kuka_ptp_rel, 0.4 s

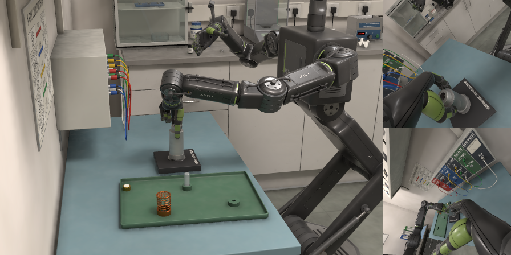R joints -4 65 33 133 114 -53 81, 354 -203 1145, -1 100 -6, 96 -1 -27, 96, tips 15 -12 123, 21 106 124, 4 106 125, -13 107 122, -28 104 102. L joints 80 19 -61 43 101 -94 -81, 585 131 917, 1 1 -100, 25 97 1, 39, tips 16 -19 124, 24 -72 126, 6 -74 125, -10 -42 56, -22 -42 51. Torso joints 364. Base. Camera 987 1615 1519, -27 -89 -36, -96 29 0

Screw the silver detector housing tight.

R: PTP_REL {A1 -0.14, A2 -0.22, A3 0.39, A4 0.12, A5 0.03, A6 -0.23, A7 0.04}
L: PTP_REL {A1 -5.64, A2 10.62, A3 1.33, A4 23.33, A5 -6.85, A6 16.17, A7 34.06}
L: GRIP(50.6)
L: SET_thumb({thumb_x 2.1, thumb_y 26.3, thumb_z 4.5})
L: SET_index({index_x 1.3, index_y -19.3, index_z 2.3})
L: SET_middle({middle_x 0.2, middle_y -17.2, middle_z 2.7})
L: SET_ring({ring_x 0.1, ring_y 1.9, ring_z 1.0})
